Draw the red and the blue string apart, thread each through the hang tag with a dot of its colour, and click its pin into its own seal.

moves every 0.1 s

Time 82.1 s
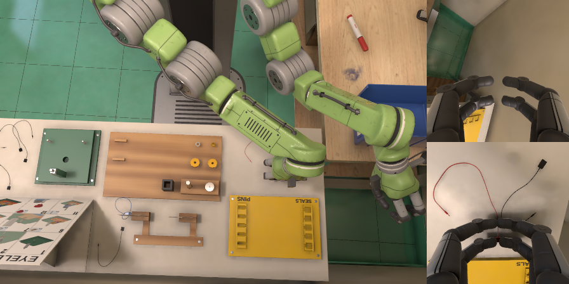C575 R546746292500600505600500496000t518493630i518506630m482509631r482490631e485675337 L602705262537573443520434428013t518514631i518486631m482486631r482514631e546705351

R498494501498500498500
R496484502495500495500
R492475504492500492500
R489467505489500490500
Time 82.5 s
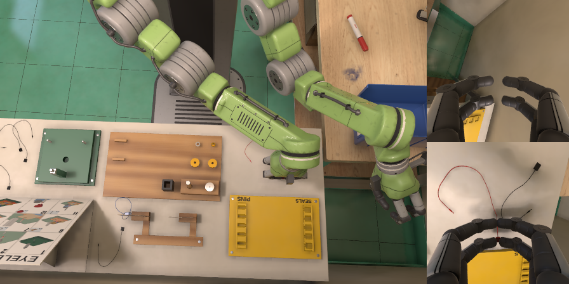C575 R545740292507600498600493496000t518493630i518506630m482509631r482490631e480682342 L603705262537573443520434428013t518514631i518486631m482486631r482514631e546705351

R485462504487500489500
R482460503487500489500
R479461502488500488500
R477461501488500488500
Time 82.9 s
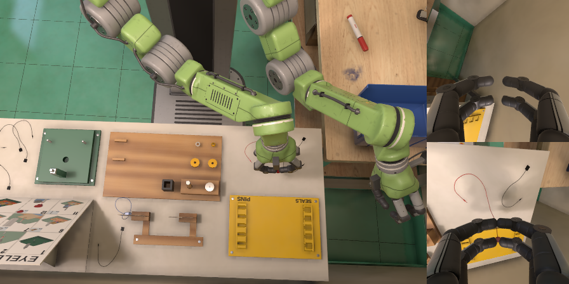C575 R538723293524595479597476499000t518493630i518506630m482509631r482490631e467692351 L602705262537573443520434428013t518514631i518486631m482486631r482514631e546705351

R476461500489500489500
R475460500489501489500e478513512 Le500499500
R474461501488501488500
R473464501488500488500
